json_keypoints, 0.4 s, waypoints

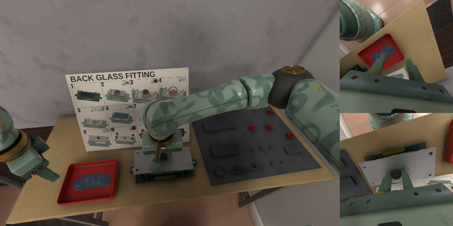R 367 -14 80, -1 0 -100, 1 100 0, 25. L 346 316 129, -1 0 -100, 71 71 -1, 56. Base. Head -7 49. Camera 153 -10 547, 66 -8 -75, -12 -99 0
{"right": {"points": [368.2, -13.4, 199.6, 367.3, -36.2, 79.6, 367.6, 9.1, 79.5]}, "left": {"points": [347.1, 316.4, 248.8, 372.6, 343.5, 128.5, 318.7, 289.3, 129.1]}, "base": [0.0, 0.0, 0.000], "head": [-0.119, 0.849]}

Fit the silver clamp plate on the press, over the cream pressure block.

{"right": {"points": [368.0, -12.3, 185.5, 366.8, -22.6, 65.5, 367.0, -2.3, 65.5]}, "left": {"points": [347.3, 317.2, 248.2, 373.1, 343.5, 127.8, 318.9, 289.5, 128.7]}, "base": [0.2, -0.1, 0.000]}
